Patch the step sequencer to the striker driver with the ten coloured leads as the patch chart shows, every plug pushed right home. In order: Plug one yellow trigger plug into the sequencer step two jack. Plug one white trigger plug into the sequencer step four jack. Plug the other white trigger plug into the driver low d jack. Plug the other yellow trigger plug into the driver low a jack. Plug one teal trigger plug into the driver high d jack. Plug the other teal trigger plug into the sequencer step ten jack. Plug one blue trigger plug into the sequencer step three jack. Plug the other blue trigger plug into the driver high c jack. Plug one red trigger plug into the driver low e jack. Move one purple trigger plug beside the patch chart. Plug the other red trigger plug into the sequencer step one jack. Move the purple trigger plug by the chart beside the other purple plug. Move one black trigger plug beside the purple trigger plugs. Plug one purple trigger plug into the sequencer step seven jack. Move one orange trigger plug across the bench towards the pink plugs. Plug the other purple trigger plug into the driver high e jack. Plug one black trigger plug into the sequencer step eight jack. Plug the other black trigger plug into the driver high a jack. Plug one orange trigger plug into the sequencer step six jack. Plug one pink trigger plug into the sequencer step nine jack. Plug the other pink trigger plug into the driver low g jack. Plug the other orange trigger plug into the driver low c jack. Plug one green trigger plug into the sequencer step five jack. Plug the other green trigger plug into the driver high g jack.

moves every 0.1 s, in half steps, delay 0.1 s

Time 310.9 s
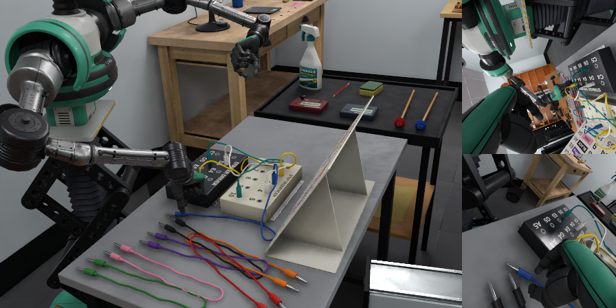C528 R457678528495600501514500599008t515531624i516563626m506544574r490540566l479539560e391596468 L507619618525543413596501528008t515470624i515437625m506457574r490460566l478461559e446570691

R491532508500498500500
R498526501
R500518500
hold
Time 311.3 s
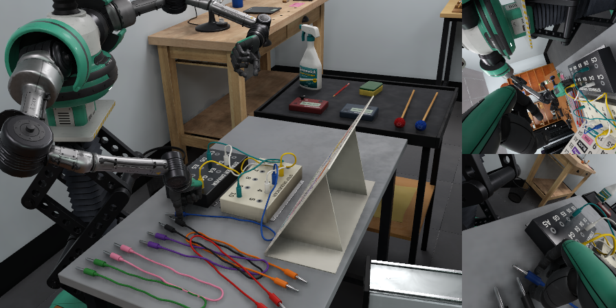C528 R455684530495600501512500599008t515531624i516563625m506544574r490540566l479539560e391600469 L507619618524543413596501528008t515470624i515437625m506457574r490460566l478461559e446570691

hold
Ri499501500
hold
Rt500503500i499498500
Rt500505500i500496500
hold
